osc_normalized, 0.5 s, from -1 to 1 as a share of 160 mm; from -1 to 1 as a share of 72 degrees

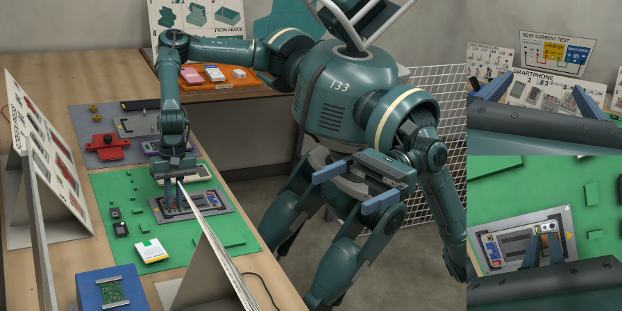R 462 -105 27, 5 23 -97, 97 -22 -1, 16. L 433 384 355, 99 -3 -11, -4 -99 -13, 110. Base. Camera 1058 868 862, -53 -67 -51, -82 57 10

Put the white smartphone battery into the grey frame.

[0.364, 0.343, 0.213, 0.241, -0.047, 0.052, -0.05, 0.000, 0.000, 0.000, 0.000, 0.000, 0.000, -1.00, 0.000, 0.000, 0.000]
